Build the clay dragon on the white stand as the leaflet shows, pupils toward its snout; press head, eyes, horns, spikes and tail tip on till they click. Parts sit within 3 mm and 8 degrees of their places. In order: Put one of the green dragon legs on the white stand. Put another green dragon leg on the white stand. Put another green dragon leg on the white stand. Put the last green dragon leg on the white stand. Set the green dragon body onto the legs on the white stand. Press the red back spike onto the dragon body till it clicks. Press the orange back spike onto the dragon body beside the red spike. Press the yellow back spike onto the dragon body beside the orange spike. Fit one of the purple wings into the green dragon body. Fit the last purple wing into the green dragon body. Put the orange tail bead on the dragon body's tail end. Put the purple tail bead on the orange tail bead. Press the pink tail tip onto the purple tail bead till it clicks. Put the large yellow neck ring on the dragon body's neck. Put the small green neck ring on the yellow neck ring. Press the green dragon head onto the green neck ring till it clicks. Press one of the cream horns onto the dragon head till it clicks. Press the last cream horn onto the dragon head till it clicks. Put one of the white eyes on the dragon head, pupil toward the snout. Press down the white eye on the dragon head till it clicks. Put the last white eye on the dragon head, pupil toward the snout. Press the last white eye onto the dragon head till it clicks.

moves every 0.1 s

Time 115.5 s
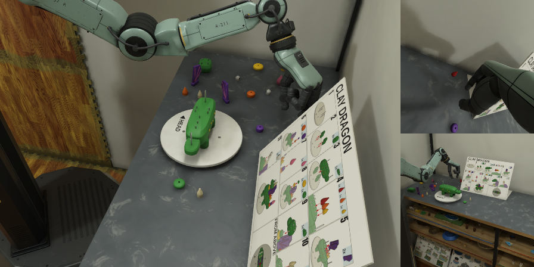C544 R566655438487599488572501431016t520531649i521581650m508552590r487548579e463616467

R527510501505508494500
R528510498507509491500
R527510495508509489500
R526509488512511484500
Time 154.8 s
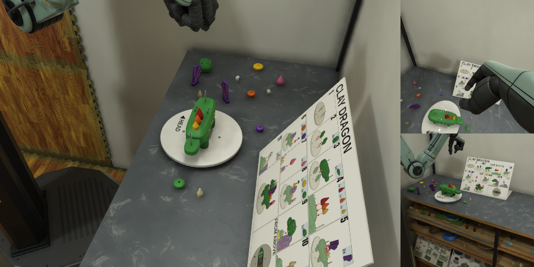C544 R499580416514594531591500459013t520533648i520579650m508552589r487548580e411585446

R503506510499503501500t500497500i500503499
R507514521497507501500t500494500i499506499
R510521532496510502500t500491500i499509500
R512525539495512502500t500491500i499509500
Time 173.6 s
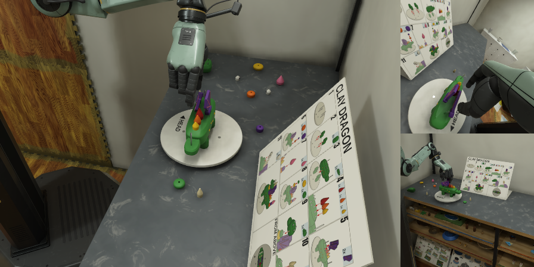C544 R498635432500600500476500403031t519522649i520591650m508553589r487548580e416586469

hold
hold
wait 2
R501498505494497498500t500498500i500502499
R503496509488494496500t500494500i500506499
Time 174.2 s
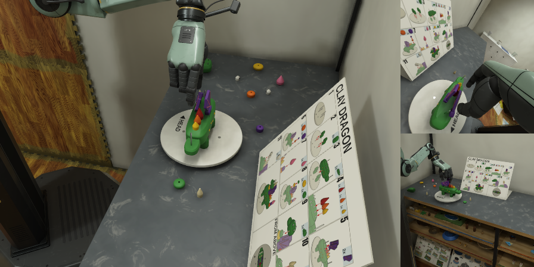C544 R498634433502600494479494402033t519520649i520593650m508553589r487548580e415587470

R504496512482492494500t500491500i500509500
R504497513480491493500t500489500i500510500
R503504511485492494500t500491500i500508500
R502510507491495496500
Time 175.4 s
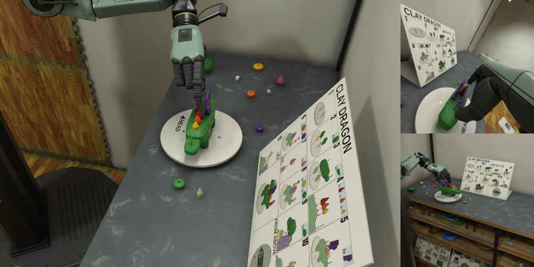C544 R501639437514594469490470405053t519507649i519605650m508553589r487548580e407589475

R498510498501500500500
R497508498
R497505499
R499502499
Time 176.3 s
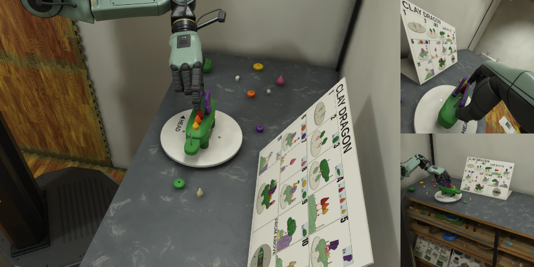C544 R501642437514594469490471405048t519510649i520602650m508553589r487548580e406589474

Rt500505500i500494500
Rt500504500i500495500
Rt500501500i500498500
Rt501506500i501494500m500500498r500500499
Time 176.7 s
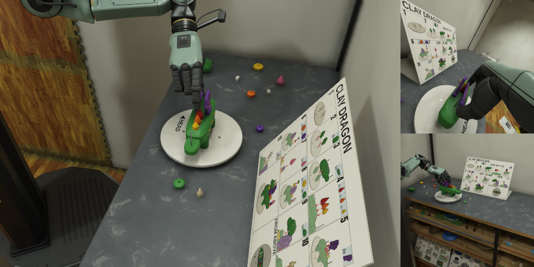C544 R501642437514594469490471405043t519513649i519598650m508553589r487548579e407589474

Rt501511499i501489499m500500496r500500496
Rt501513499i501487499
Rt500514499i501486499m501500496r500500496
Rm501500496r500500497
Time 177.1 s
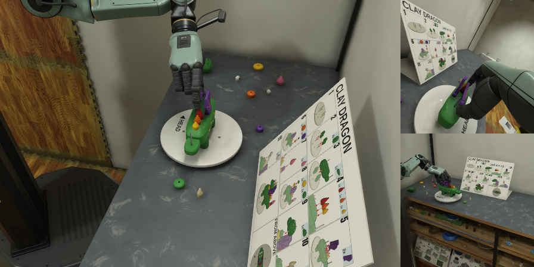C544 R501642437514594469490471405041t520515649i519597650m508553584r487548575e406589474

R500500500m500500496r500500497
Rm500500496r500501497
hold
Rm500500497r500501497
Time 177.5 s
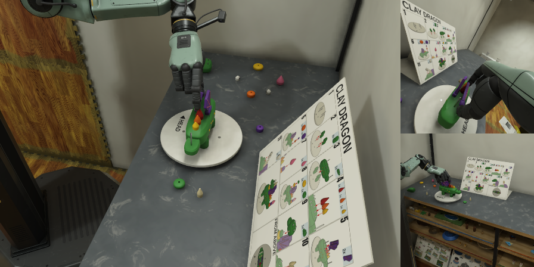C544 R501642437514594469490471405041t519515649i519597650m508553580r487549571e407589474

Rm500500497r500501497
hold
Rm500501498r500501498
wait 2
R500497500
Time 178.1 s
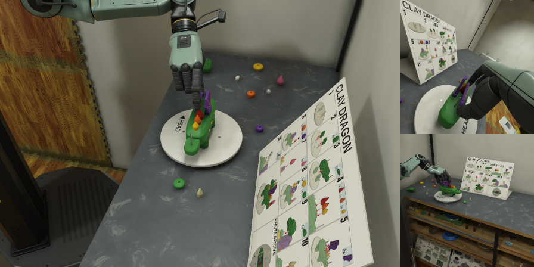C544 R501642437514594469490471405041t519515649i519597650m508554576r487551568e407589474

R498493499
R493487496
R488485489500501499500
R481494475500502496500
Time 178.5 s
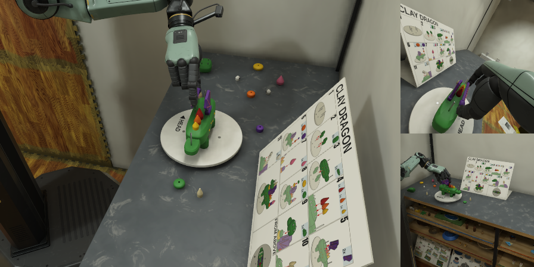C544 R498638434514594469489471405041t519515649i519597650m508554576r487551568e403590474

R474507463501502493500
R473515458501503492500
R474518457500503492500
R474519458499503492500
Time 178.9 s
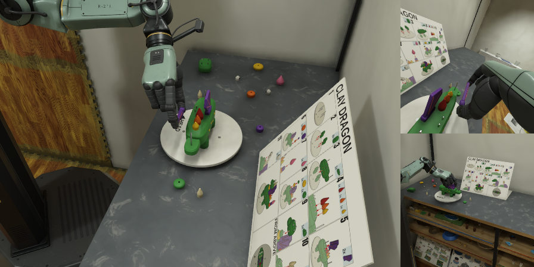C544 R487643417523593470482474405041t519515649i519597650m508554576r487551568e389593470

R474519459499503492500
R474520459500503491500
R474521460500503491500
R476524462499503492500
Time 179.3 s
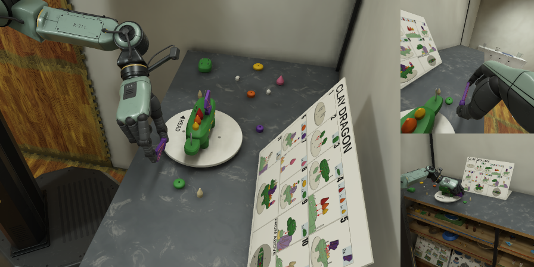C544 R475651399534589470475477406041t519515649i519597650m508554576r487551568e379593471

R480527466498502494500
R486527477499501497500
R492522489
R497513496
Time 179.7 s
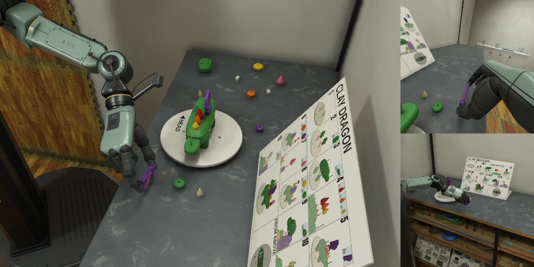C544 R469662388538587468473478406041t519515649i519597650m508554576r487551568e379593471

hold
hold
hold
R500504500499500498500
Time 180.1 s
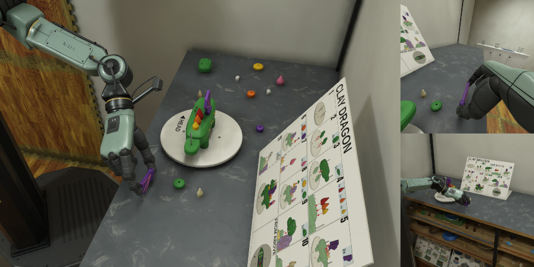C544 R469663388538587468472478407041t519515649i519597650m508554576r487551568e379593471

R500508500499501496500
R500509500
R500508500500500499500
R500506500
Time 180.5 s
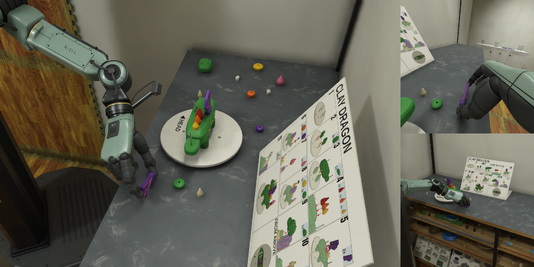C544 R469667388541585467471478407041t519515649i519597650m508554576r487551568e380593471

R500504500
hold
R500501500
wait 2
R500501500
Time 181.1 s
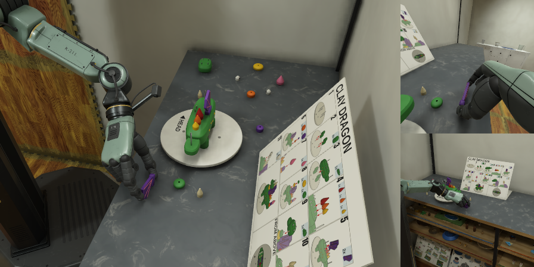C544 R469668388541585467471478407041t519515649i519597650m508554576r487551568e380593470

R500502500
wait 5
Rt501506500i501493500
R500500500t500501500i500499500
Rt500499500i500501500
R500500500
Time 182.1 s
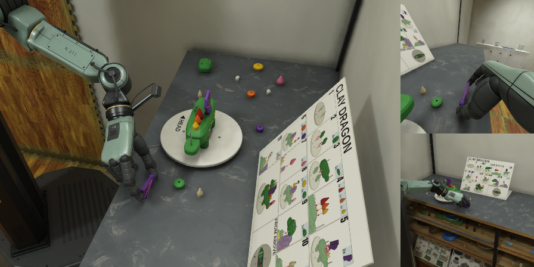C544 R469668388541585467471478407043t520514649i519599650m508554576r487551568e380593470

Rt500499500
Rt500499500i500501500
Rt500495500i500505500m500500501r500500501
Rt500492500i500508500m500499506r500498506
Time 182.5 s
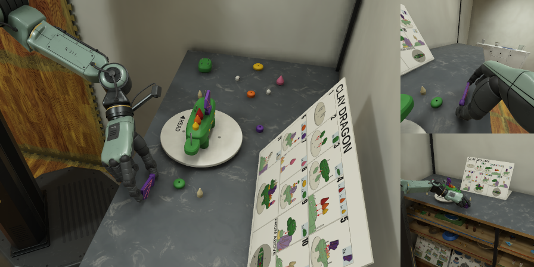C544 R469668388541585467471478407048t520511649i519602650m508554577r487550568e380593470

Rt500494500i500505500m500500507r500499506
Rm500500507r500499507
R500498501m500500507r500499506
R500491502m500499506r500499505
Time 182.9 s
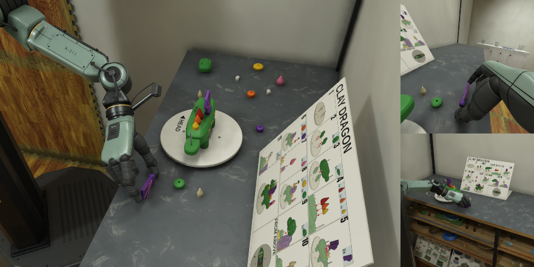C544 R469667388541585467471478407054t520507649i519606650m508553587r487548577e380593471

R501484503
R501481503
R500484502r500500501
R500491500
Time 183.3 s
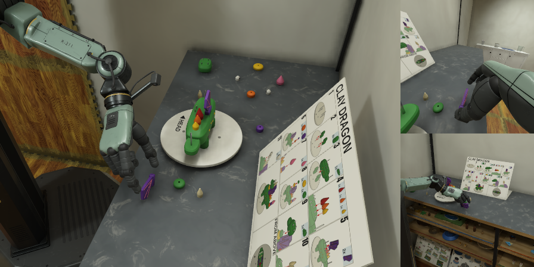C544 R469660389541585467471478407054t520506649i519606650m508552589r487548579e377593472

hold
hold
hold
R499500498502491499500t500502500i500498500
R499500496503482499500t500505500i500494500
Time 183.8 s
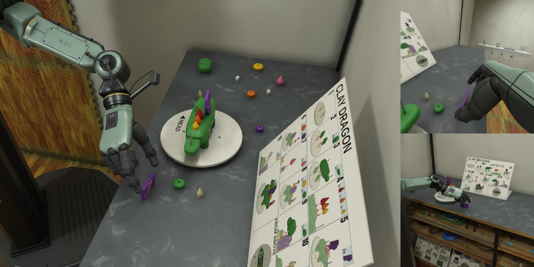C544 R469660389543585470476479405053t520507649i519606650m508552589r487548580e376593473

R498498496502483498500t500508500i500491500
R498498497501488498500t500510500i500490500
R498500498501490499500t500511500i500490500
R499499497501490500500t500510500i500490500
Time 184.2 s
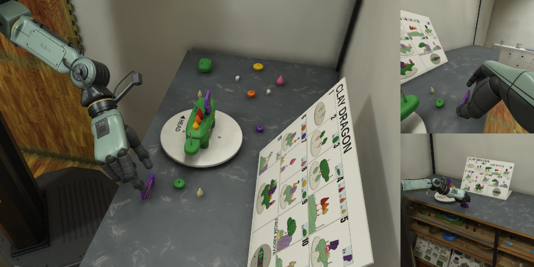C544 R469660388549585483497482402036t520518649i519594650m508552589r487548580e372593476

R500499497501490500500t500510500i501489500
R499499497502490499500t500509500i501489500
R499500497502491499500t500510500i501490500
R499500497501491500500t500509500i500496500
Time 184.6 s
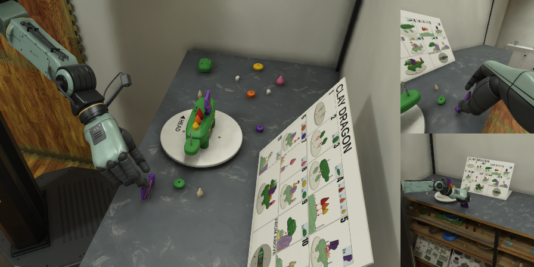C544 R469660387552585493511485402017t519530649i520580650m508552589r487548580e372593477

R499499497501491500500t500503500i500497500
R499499497502491500500i500499500
R500500498502490500500t500503499i500495499m500500499r500500499
R500500498501490500500t500502500i500499500m500500501r500501500
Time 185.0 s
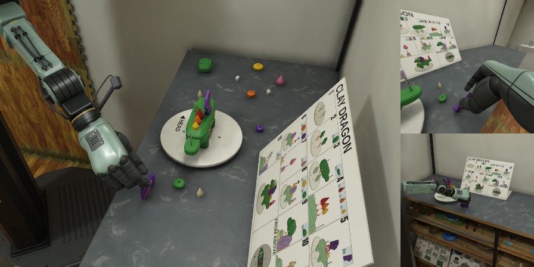C544 R469660386552585502526487404011t520534649i521577650m508552589r487548580e375593476

R500500497501491500500t500503499i500497499m499500500
R500499498502491500500t500507498i501494498m500500498r500500498
R500499498502490500500t500499500i500501500m500500501r500499500
R500500496502487500500t500498501m500500501
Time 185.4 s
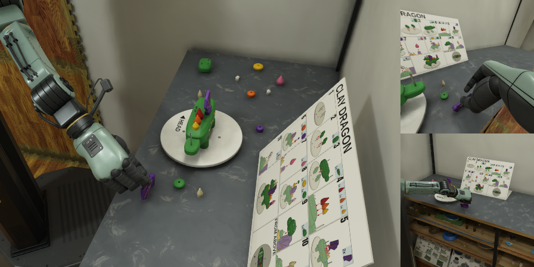C544 R469659386552585512539489409004t520539647i521572649m508552588r487548578e377593473

R500500495503482500500r500500501
R500499494503480501500
R501499494503478501500
R502499493504475502500
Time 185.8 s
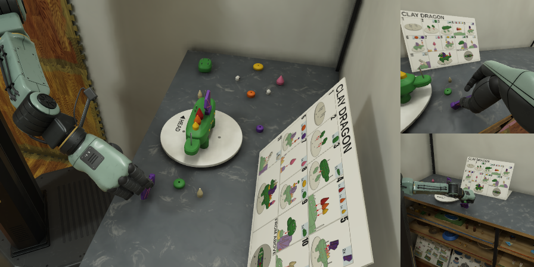C544 R469659384545584530564493424009t520536649i521576650m508552590r487548579e383593462

R502498493504472503500
R501498493504474503500
R501499494503478502500
R500499497502486502500
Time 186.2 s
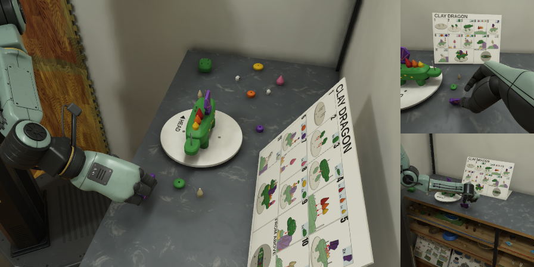C544 R469659382528583548588498453009t520536649i521576650m508552590r487548579e392588440

hold
hold
hold
hold
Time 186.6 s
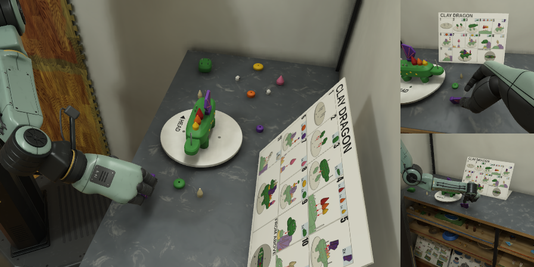C544 R468658382524583550590499457009t520536649i521576650m508552590r487548579e393587438

hold
R501501499
hold
hold
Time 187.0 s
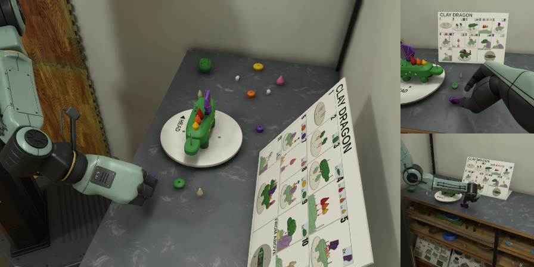C544 R468659382524583550590499457009t520536649i521576650m508552590r487548579e393586437

R499504500501500500500
R499508500
R500512499501500500500
R500514499
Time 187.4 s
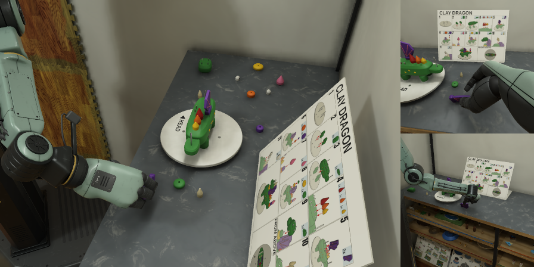C544 R468662382524582551590500457009t520536649i521576650m508552590r487548579e394585435

R500513500
R500511501
R500507501
R500504500
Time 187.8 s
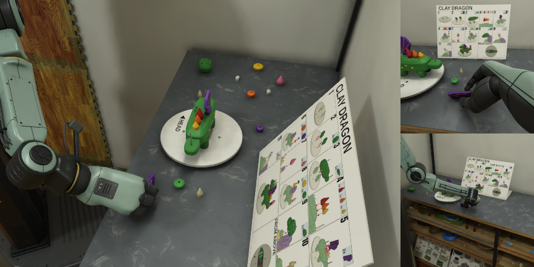C544 R468667382524582551590500457009t520536649i521576650m508552590r487548579e395584433

hold
hold
hold
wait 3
R500499500
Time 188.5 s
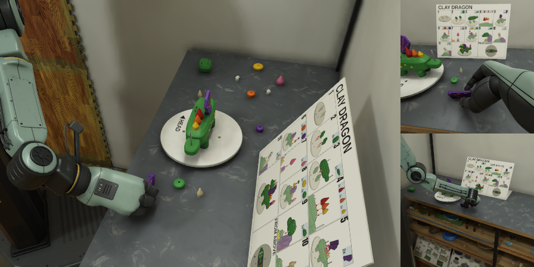C544 R468667382524582551590500457009t520536649i521576650m508552590r487548579e395584432

hold
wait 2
Rt500504500i500499501
Rt500506500i500497501
Ri500496500
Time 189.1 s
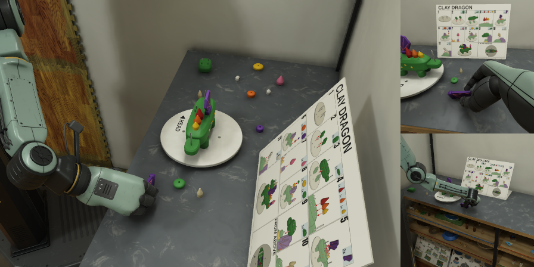C544 R468667382524582551590500457006t520539649i521575651m508552590r487548579e395584432

Rt500505500i501494500
Rt500504500i501494500
Rt500504500i501494500
Rt500504500i501494500
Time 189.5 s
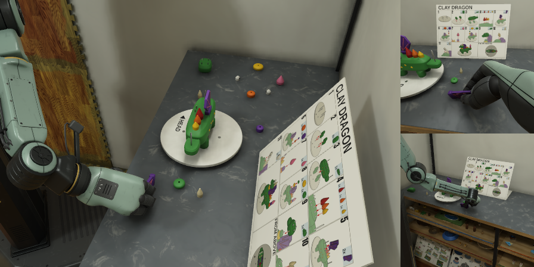C544 R468667382524582551590500457000t520544649i522569651m508552590r487548579e395584432

Rt500501499i500498499
Rt500505498i500494498m500500499r500500499
Rt501510496i502490496m500500496r500500496
Rt501513496i502488496
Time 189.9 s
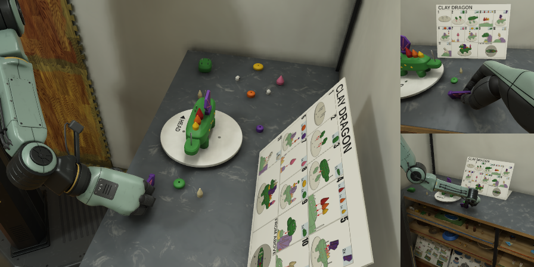C544 R468667382524582551590500457000t520545648i522567650m508552588r487548578e395584432

Rm500500496r500500496
R499498500m500500496r500500497
R499495500i502488495m500500496r500500497
R500491501499500501500m500500496r500501497
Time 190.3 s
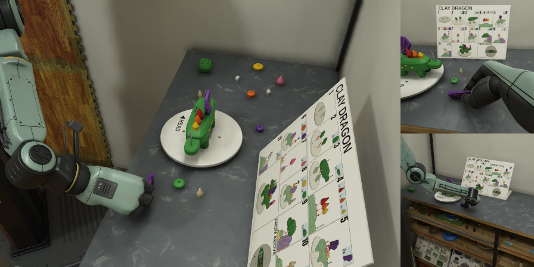C544 R468666382524583551590500457000t519546648i522566650m508553582r487548573e395585433

R501486504496499502500
R501487507491499503500i502488496m500500496r500501497
R502491507484499505500
R502494508479499506500t503512496i502489496m500501497r500501497
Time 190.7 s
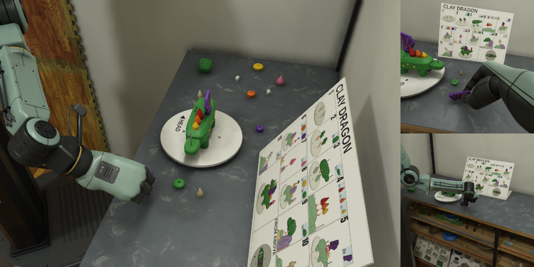C544 R468661384519590539591499458000t518546648i522566650m508553578r487550570e392589444

R502495510475499507500
R502496512472499508500
R503495512470499508500m500501499r500501499
R503495512470498507500
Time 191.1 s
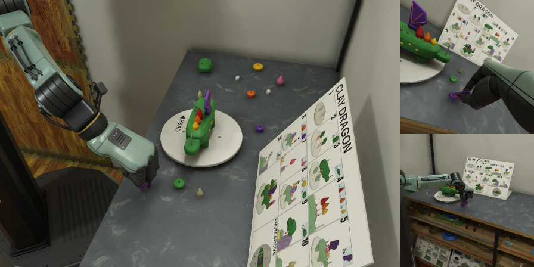C544 R469660386506600498592494461000t519546648i522566650m508554576r487551568e385593463

R502496512473498506500
R501498510477499504500
R501499508480499503500
R501499507482499504500
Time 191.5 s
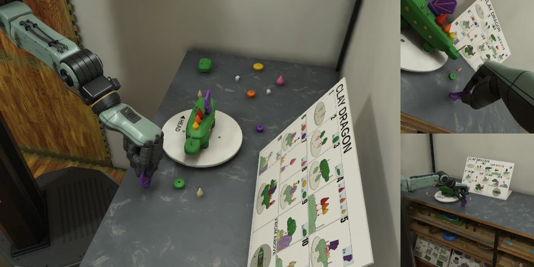C544 R469658389498593463593488466000t519546648i522566650m508555576r487551567e377593473

R502499507484499503500
R501499505488499502500
R500500502494500501500
R500500500498500500500
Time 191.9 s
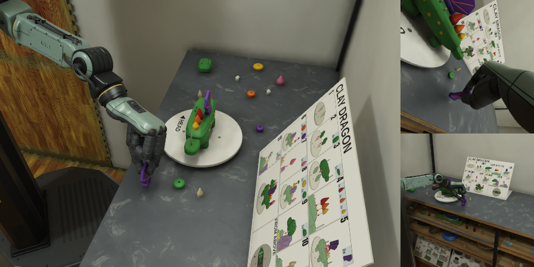C544 R470657391495585447594486469000t519546648i522566650m508555576r487551567e374593475

Rt504512496
hold
R500502500503500499500
R500504499507500498500
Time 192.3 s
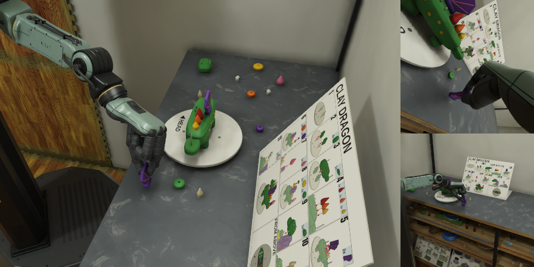C544 R470657391496585448594486469000t519546648i522566650m508555576r487551567e374593475

R499506498510500497500
R499506498509500497500
R500505499506500497500
R500505500503500499500
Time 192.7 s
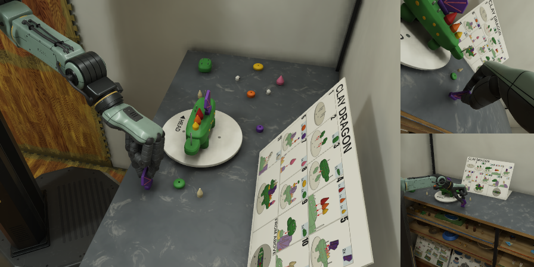C544 R470660390500591459593485468000t519546648i522566650m508555576r487551567e375593474

R500504500501500500500
R500502500
R500502500
hold
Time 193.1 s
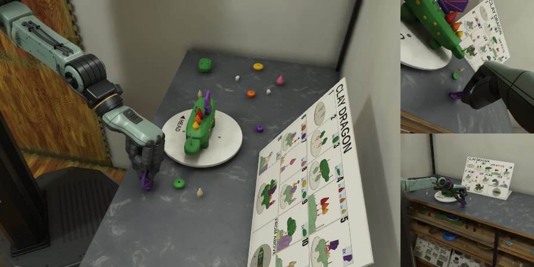C544 R470662390500591460593486467000t519546648i522566650m508555576r487551567e376593474

R500501500
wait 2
Rt503507498i501494498
Rt500501500i500499500
R500500500t500499500i500501500
hold
Rt501499500
R500500500i500501500
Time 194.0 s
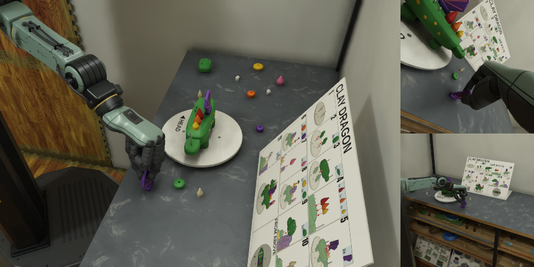C544 R470662390500592460593486467000t519544648i522568650m508555576r487551567e376593474

Rt500495500i499504500
Rt500490500i498510500m500498504r500498505
Rt500488500i498512500m500499504r500497508
Rt500489500i498512500m500500506r500498509
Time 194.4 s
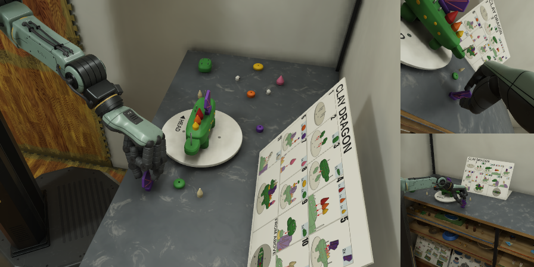C544 R470662390500591460593486467014t519533648i520579650m508553580r487549573e376593474

Rt500490500i499510500m500500504r500499507
Rt500490500i499510500m500497506
Rm500498505r500500502
Rm500500506r500500501
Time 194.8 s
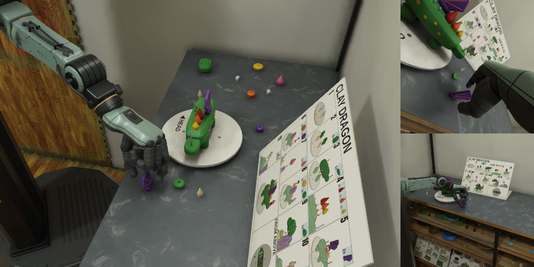C544 R470662390500591460593486467029t519522648i519591650m508551587r487548579e376593474

hold
Rm500501502
hold
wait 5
R500488500501503500500
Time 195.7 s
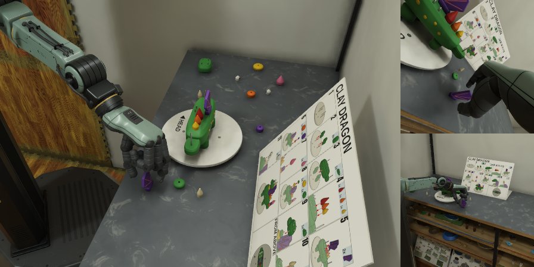C544 R470661390500592460593486467031t519522648i519591650m508552589r487548579e376593474

R500477499502508500500
R501481499504514500500
R502490498506519500500
R502492497506521499500
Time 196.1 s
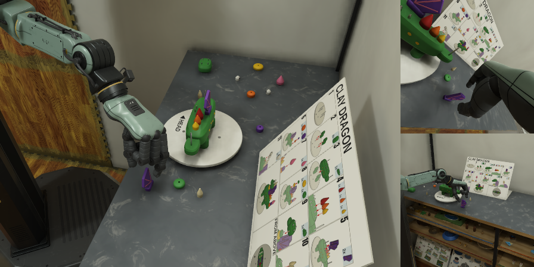C544 R470654390492594468583488445031t519522648i519591650m508552589r487548579e377593472

R501494497506524498500
R501497497507527498500
R501498497507529497500
R501498497507531495500
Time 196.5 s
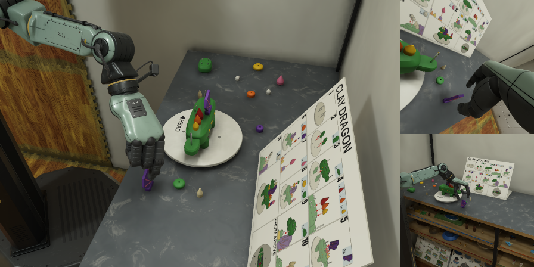C544 R470653389487598483552492415031t519522648i519591650m508552590r487548579e384593468

R500499497507533494500
R499499497506533493500
R499499497505533493500
R499499498505532493500
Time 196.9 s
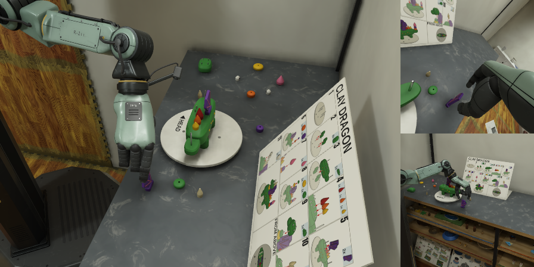C544 R469652389493600497503497400031t519522648i519591650m508552590r487548579e392592464

R499500498503527493500
R499500499502521495500
R499500500501513497500
hold
